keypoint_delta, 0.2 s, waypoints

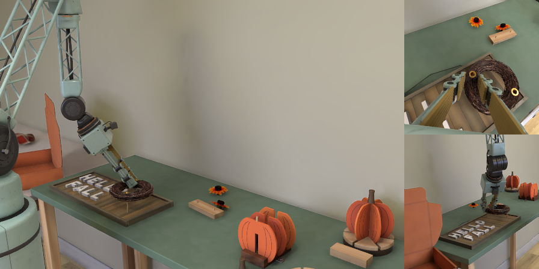R -289 665 1696, 52 85 7, 13 0 -99, 36. Camera 760, -1 28 96, 100 3 0

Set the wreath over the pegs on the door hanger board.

R500506501502500495500500504
